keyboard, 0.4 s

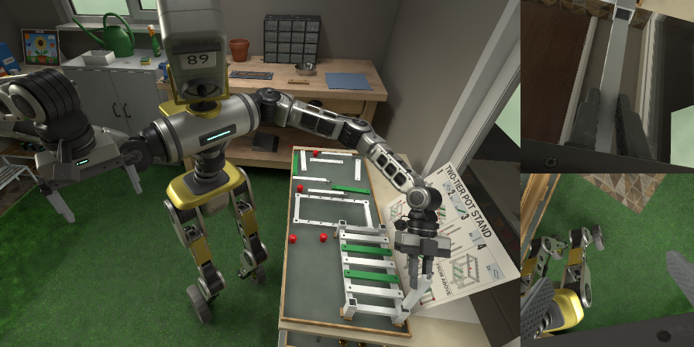R -297 371 354, 0 100 0, -80 0 -60, 110. L 383 640 322, -10 71 -70, 99 0 -13, 16. Base. Camera 844, -1 66 76, 100 1 0

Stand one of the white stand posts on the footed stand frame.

L> f2 s2 x16
